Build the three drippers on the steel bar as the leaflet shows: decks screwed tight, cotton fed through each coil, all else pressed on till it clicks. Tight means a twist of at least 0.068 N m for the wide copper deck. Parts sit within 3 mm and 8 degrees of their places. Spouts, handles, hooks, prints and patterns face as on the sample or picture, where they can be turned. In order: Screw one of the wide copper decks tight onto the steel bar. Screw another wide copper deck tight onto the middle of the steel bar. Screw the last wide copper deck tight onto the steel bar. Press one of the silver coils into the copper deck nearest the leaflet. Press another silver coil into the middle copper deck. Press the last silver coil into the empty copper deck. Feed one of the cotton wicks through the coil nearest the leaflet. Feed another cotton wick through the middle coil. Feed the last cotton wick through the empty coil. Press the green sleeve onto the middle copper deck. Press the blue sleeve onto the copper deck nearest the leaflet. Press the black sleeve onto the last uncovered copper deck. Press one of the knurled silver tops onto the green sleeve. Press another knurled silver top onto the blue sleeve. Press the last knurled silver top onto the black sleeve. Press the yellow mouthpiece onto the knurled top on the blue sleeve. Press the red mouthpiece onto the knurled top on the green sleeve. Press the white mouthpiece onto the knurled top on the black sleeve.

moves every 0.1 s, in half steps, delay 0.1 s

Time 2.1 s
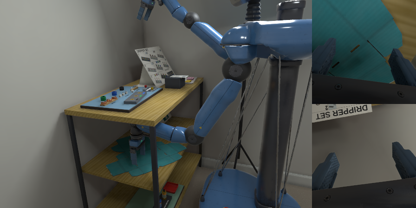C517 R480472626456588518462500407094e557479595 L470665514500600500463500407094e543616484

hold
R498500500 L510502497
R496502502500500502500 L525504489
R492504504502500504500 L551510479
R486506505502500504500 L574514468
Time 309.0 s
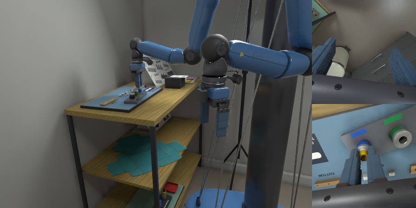C517 R474568553499600501460500408016e547524523 L541569397500600500524500403094e618523417

hold
R502510500
R500504500498500498510
R500502500498500498509
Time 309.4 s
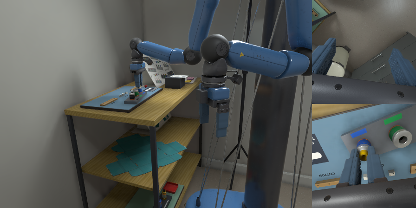C517 R474568553499600500460500408016e546525523 L541569398500600500524500403094e618523417

hold
hold
hold
hold
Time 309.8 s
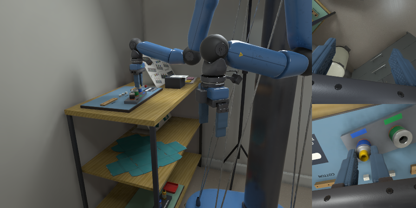C517 R474568553500600500460500408025e546524523 L541569398500600500524500403094e618523417

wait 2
R500482500
R502466504500498500503
R504472532500482500500
R509490565500462500500
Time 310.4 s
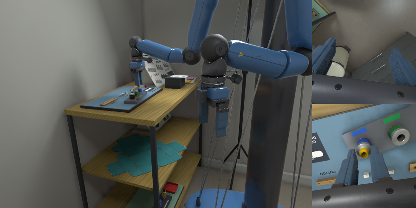C517 R474564554500600500462500407025e545524524 L541569398500600500524500403094e618523417

R512508587500444500500
R513520599500432500500
R515522603502424500500
R515522601502420500500
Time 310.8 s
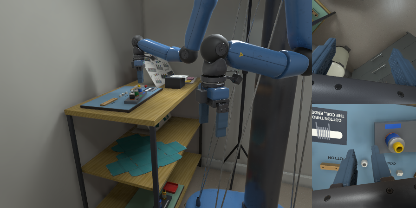C517 R477566574500600499506499400028e541522532 L541569398500600500524500403094e618523417

R515522597502422500500
R513522593502430500500
R510520579502446500500
R509516563500462500500
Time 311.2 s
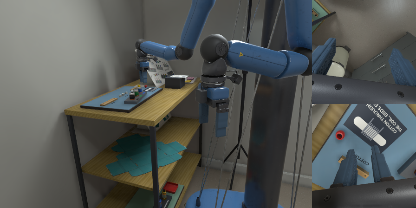C517 R479571595500600500557500418028e537518542 L541569398500600500524500403094e618523417

R506512540500476500500
R503510520502488500500
R502506506502494500500
R500500502
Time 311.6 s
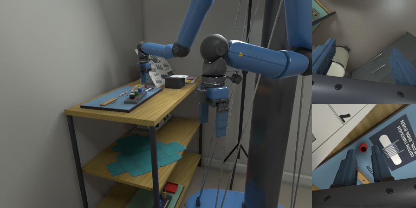C517 R480574603500600500570500428028e536516545 L541569398500600500524500403094e618523417

hold
hold
hold
R500514500
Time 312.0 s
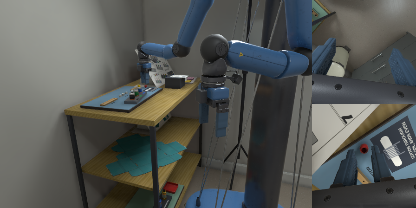C517 R480574603500600500570500429028e536516545 L541569398500600500524500403094e618523417

R502526500
R502526500
R500518500
R500510500
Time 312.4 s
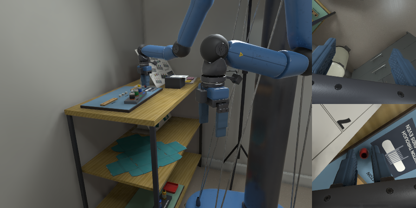C517 R480579603500600500570500429028e536516545 L541569398500600500524500403094e618523417

R500504500
hold
R500500500500500500472
hold
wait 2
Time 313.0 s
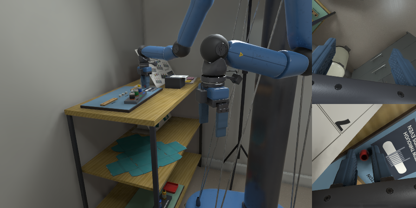C517 R480580603500600500570500429022e536516546 L541569398500600500524500403094e618523417

hold
hold
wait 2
R502494500
R500484496
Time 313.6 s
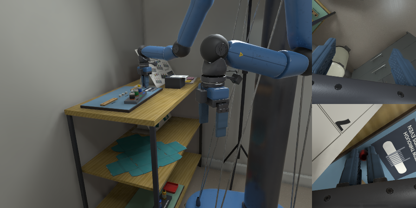C517 R480580603500600500570500429015e536516545 L541569398500600500524500403094e618523417

R497466482500502500500
R494452462
R489456433500504500500
R487466411500506500500
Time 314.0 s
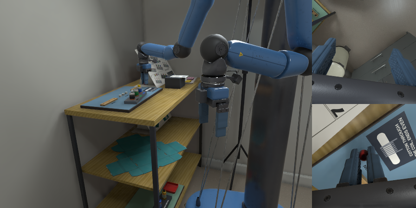C517 R480572597500600501569501428015e538519540 L541569398500600500524500403094e618523417

R485474401498506500500
R483476397498508500500
R481476397498508500500
R483478397498508500500
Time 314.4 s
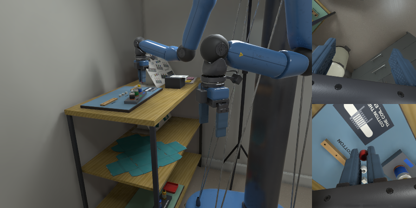C517 R477566578500600501566501424015e541522532 L541569398500600500524500403094e618523417

R483478397498508500500
R483478397500508500500
R483480399500506502500
R483486403500506504500
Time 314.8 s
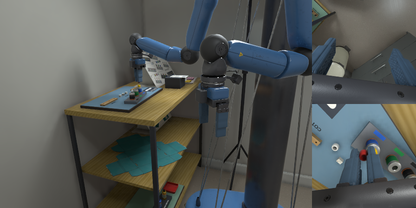C517 R473561553500600501560501420015e545524522 L541569398500600500524500403094e618523417

R486502423498504500500
R491520445498502498500
R495524472498502498500
R499520490
